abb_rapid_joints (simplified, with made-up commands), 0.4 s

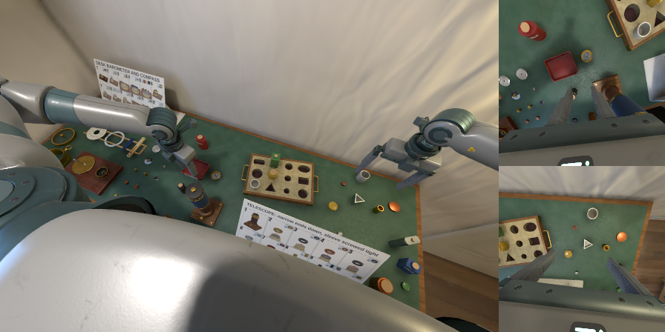R joints 74 55 -91 111 -103 80 -115, 542 -308 223, -1 1 -100, -13 -99 -1, 128. L joints 69 73 -104 134 61 -70 53, 366 363 171, 0 0 -100, -24 -97 0, 46. Torso joints 885. Base. Camera 117 23 813, 47 17 -87, 34 -94 0
T_ROB_R: MoveAbsJ [74.5,54.8,-90.9,110.6,-102.7,80.3,-115.5], v10, fine, tool0;
T_ROB_R: g_MoveTo 128.0;
T_ROB_L: MoveAbsJ [69.4,72.8,-104.5,133.7,60.7,-70.4,52.8], v10, fine, tool0;
T_ROB_L: g_MoveTo 45.5;
Set_torso [884.8];
Set_base [0.0,0.0,0.0];

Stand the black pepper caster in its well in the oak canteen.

T_ROB_R: MoveAbsJ [70.7,57.0,-91.7,103.4,-104.8,75.0,-123.3], v200, fine, tool0;
T_ROB_L: MoveAbsJ [61.6,77.8,-108.7,128.5,52.4,-60.0,41.8], v300, fine, tool0;
Set_base [0.1,0.1,0.0];
